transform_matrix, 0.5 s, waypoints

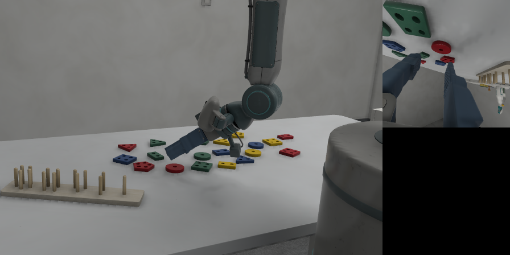R 571 154 53, 59 54 -60, -64 77 6, 54. Camera -332 578 383, 86 -44 -26, -45 -89 5
matrix: -0.492 -0.639 0.592 0.571 -0.343 0.767 0.543 0.154 -0.801 0.064 -0.596 0.053; gripper: 0.054

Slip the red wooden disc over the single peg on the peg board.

matrix: -0.486 -0.639 0.596 0.575 -0.343 0.767 0.543 0.164 -0.804 0.059 -0.592 0.023
